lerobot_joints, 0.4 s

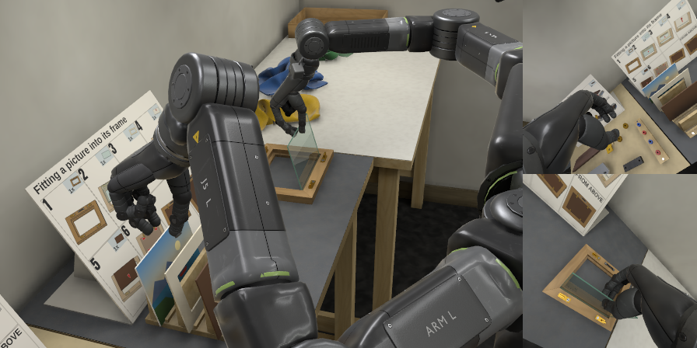R joints 91 57 -88 85 80 -75 21, 527 -350 131, -30 -9 -95, 94 12 -31, 3, tips 15 38 124, 24 56 125, 7 56 125, -10 43 56, -22 42 51. L joints 90 67 -51 114 79 -99 41, 429 321 334, 0 0 -100, -100 0 0, 20, tips 15 -30 124, 24 -65 125, 6 -64 125, -10 -40 66, -22 -39 60. Torso joints 322. Base. Camera 40 801 754, 39 -77 -51, -90 -42 -6
{"right_j1.pos": 90.8, "right_j2.pos": 56.6, "right_j3.pos": -88.0, "right_j4.pos": 85.0, "right_j5.pos": 80.4, "right_j6.pos": -75.0, "right_j7.pos": 20.5, "right_grip.pos": 3, "right_thumb_x.pos": 14.9, "right_thumb_y.pos": 37.9, "right_thumb_z.pos": 124.2, "right_index_x.pos": 23.8, "right_index_y.pos": 56.2, "right_index_z.pos": 125.0, "right_middle_x.pos": 6.7, "right_middle_y.pos": 56.2, "right_middle_z.pos": 124.6, "right_ring_x.pos": -9.9, "right_ring_y.pos": 42.8, "right_ring_z.pos": 55.7, "right_little_x.pos": -21.7, "right_little_y.pos": 41.7, "right_little_z.pos": 51.2, "left_j1.pos": 90.3, "left_j2.pos": 67.0, "left_j3.pos": -50.9, "left_j4.pos": 114.0, "left_j5.pos": 78.6, "left_j6.pos": -98.8, "left_j7.pos": 41.3, "left_grip.pos": 21, "left_thumb_x.pos": 15.0, "left_thumb_y.pos": -29.7, "left_thumb_z.pos": 124.3, "left_index_x.pos": 23.8, "left_index_y.pos": -64.6, "left_index_z.pos": 125.5, "left_middle_x.pos": 6.0, "left_middle_y.pos": -64.3, "left_middle_z.pos": 125.2, "left_ring_x.pos": -9.7, "left_ring_y.pos": -40.2, "left_ring_z.pos": 66.3, "left_little_x.pos": -21.5, "left_little_y.pos": -39.1, "left_little_z.pos": 59.7, "t1.pos": 322.4, "forward.pos": 0.0, "left.pos": 0.0, "turn_left.pos": 0.0}

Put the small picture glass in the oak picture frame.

{"right_j1.pos": 88.0, "right_j2.pos": 54.6, "right_j3.pos": -87.6, "right_j4.pos": 80.8, "right_j5.pos": 79.8, "right_j6.pos": -70.2, "right_j7.pos": 19.7, "right_grip.pos": 15, "right_thumb_x.pos": 15.3, "right_thumb_y.pos": 31.2, "right_thumb_z.pos": 124.2, "right_index_x.pos": 23.8, "right_index_y.pos": 63.0, "right_index_z.pos": 125.0, "right_middle_x.pos": 6.8, "right_middle_y.pos": 63.0, "right_middle_z.pos": 124.5, "right_ring_x.pos": -9.8, "right_ring_y.pos": 40.4, "right_ring_z.pos": 62.2, "right_little_x.pos": -20.8, "right_little_y.pos": 39.7, "right_little_z.pos": 56.6, "left_j1.pos": 90.3, "left_j2.pos": 67.0, "left_j3.pos": -50.9, "left_j4.pos": 114.0, "left_j5.pos": 78.6, "left_j6.pos": -98.8, "left_j7.pos": 41.3, "left_grip.pos": 21, "left_thumb_x.pos": 15.1, "left_thumb_y.pos": -29.5, "left_thumb_z.pos": 124.3, "left_index_x.pos": 23.8, "left_index_y.pos": -64.8, "left_index_z.pos": 125.5, "left_middle_x.pos": 6.8, "left_middle_y.pos": -64.5, "left_middle_z.pos": 125.3, "left_ring_x.pos": -9.7, "left_ring_y.pos": -40.2, "left_ring_z.pos": 66.4, "left_little_x.pos": -21.4, "left_little_y.pos": -39.2, "left_little_z.pos": 59.7, "t1.pos": 322.4, "forward.pos": 0.1, "left.pos": -0.1, "turn_left.pos": 0.0}
